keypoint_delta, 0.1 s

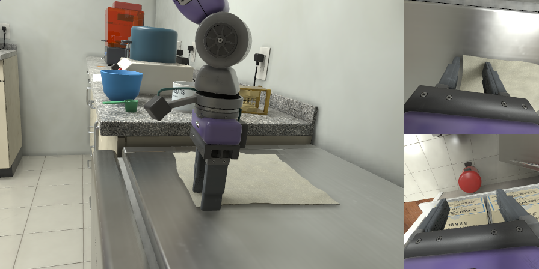R -382 11 98, 0 100 0, 94 0 34, 94. L 28 214 450, -1 100 1, -23 -2 97, 46. Camera 1082, 3 26 96, 100 -10 0

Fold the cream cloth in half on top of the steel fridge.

L500503500
